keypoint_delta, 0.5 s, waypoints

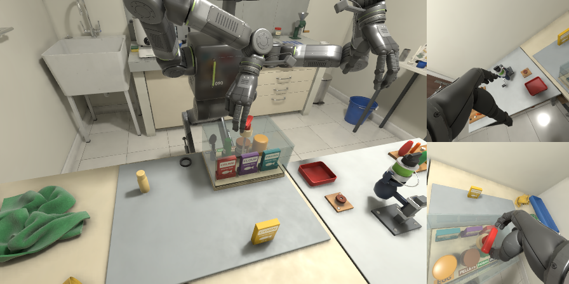R 99 345 518, -1 100 0, -39 0 -92, 56, tips 12 13 124, 23 83 126, 6 84 126, -10 40 66, -21 39 59. L 445 224 586, 0 100 0, -31 0 95, 96, tips 15 12 123, 21 -106 124, 4 -106 125, -13 -107 122, -28 -104 102. Base. Camera 550, 2 64 77, 100 -2 0

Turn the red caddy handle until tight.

R530500482500500504498500495t503495500i500498500m500497500r500500500l501500500 L500500500 B500500500
